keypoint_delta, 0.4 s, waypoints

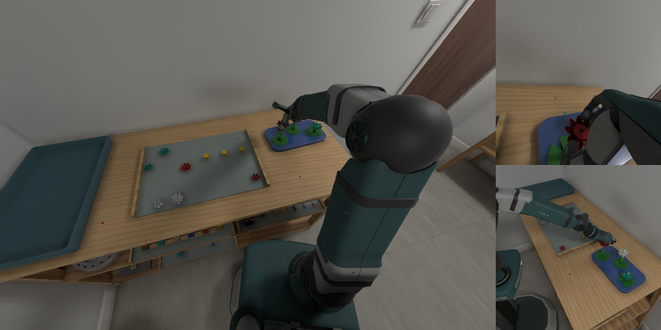R 154 498 616, -33 93 17, 44 0 90, 27, tips 16 18 107, 16 75 107, 6 44 63. Camera 615, 0 80 61, 100 0 0

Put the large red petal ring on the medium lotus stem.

R500504500508501514494501486t500505499i501495499m500500500
